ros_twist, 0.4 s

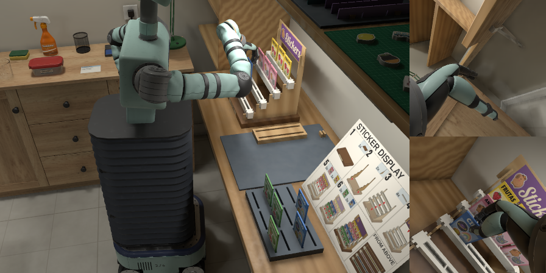R 436 181 1035, 9 4 -99, 95 31 10, 3, tips 13 33 104, 18 50 106, 3 47 106. L 66 377 729, 47 33 -82, -67 -48 -57, 81, tips 13 10 103, 18 -89 104, 3 -90 105. Base. Camera 172 -1349 1844, 4 79 -62, 100 -5 -1

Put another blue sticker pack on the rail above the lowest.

right_twist: {linear: {x: 0.001, y: -0.001, z: 0.000}, angular: {x: 0.00, y: 0.00, z: 0.00}}
right_gripper: {position: 0.011}
right_thumb: {thumb_x: 0.000, thumb_y: -0.012, thumb_z: 0.001}
right_index: {index_x: 0.000, index_y: 0.003, index_z: 0.000}
right_middle: {middle_x: 0.000, middle_y: 0.008, middle_z: 0.000}
left_twist: {linear: {x: 0.000, y: 0.000, z: 0.000}, angular: {x: 0.00, y: 0.00, z: 0.00}}
left_gripper: {position: 0.081}
left_thumb: {thumb_x: 0.000, thumb_y: 0.000, thumb_z: 0.000}
left_index: {index_x: 0.000, index_y: 0.000, index_z: 0.000}
left_middle: {middle_x: 0.000, middle_y: 0.000, middle_z: 0.000}
cmd_vel: {linear: {x: 0.000, y: 0.000}, angular: {z: 0.000}}
